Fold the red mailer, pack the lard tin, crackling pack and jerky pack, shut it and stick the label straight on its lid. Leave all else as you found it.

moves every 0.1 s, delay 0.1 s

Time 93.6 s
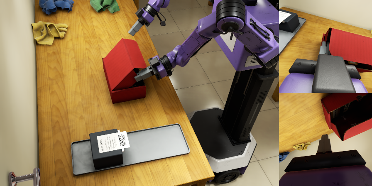C547 R488716554443574464522471407000e550675652 L495728486410537475472497596002e575637466

R477464468513486460500e454461431
R473475456513487463500e450469412
R471487446511489467500e453481399
R471500439507492472500
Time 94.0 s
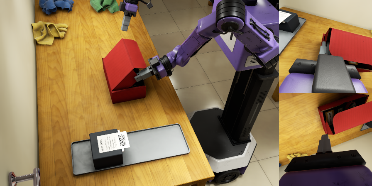C547 R480708545478593471524476406000e539665636 L495728486411537475472497596002e575637466

R473510434504494476500
R481524431501496483500
R491538429500498490500 L500500499500500501524
R500541442
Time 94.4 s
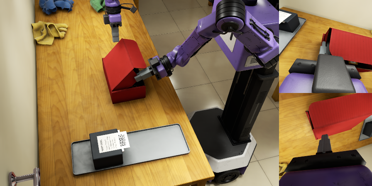C547 R473713522506597475524475406000e528667595 L495728485411537475472497596007e575637466

R507535464e498518474 L500500500
R508523485 L505498502e501500494
L514495505e503500486
L522493507e505501479
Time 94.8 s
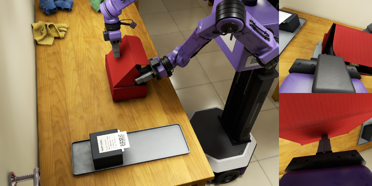C547 R475721513507597475524474406000e528671588 L495728485410536475472497596026e575637466

L526492506e506502475
R501502499 L529490490507501498500e520499456
L531489465516502495474
L527483455524504489500e573496411
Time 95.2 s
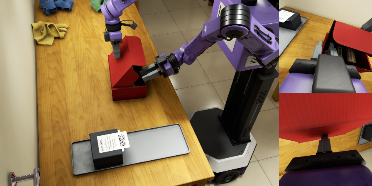C547 R475722513507597475524474406000e528672589 L503726485411538476472494596026e577638458

L519477464528507481500e588500415
L511470480529511474500e586494445
L505468497525513474500e566476492
L500469510518511479500e539462531
